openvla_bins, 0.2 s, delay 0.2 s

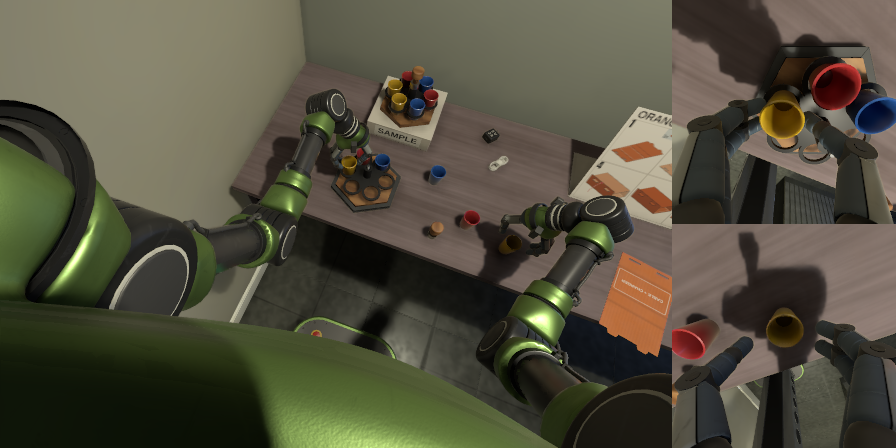R 494 41 866, 2 40 91, 77 58 -27, 67, tips 0 -43 145, 12 42 147, -12 41 147. L 42 -187 961, -3 40 91, 100 -4 4, 37, tips 0 27 145, 12 -27 147, -12 -28 147. Base. Camera 1717, 0 -39 -92

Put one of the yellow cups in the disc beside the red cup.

128 128 128 128 128 128 137 128 128 128 128 128 128 128 128 128 128 128 128 128 128 128 45 128 128 128 128 128 128 128 128 128 128 128 128
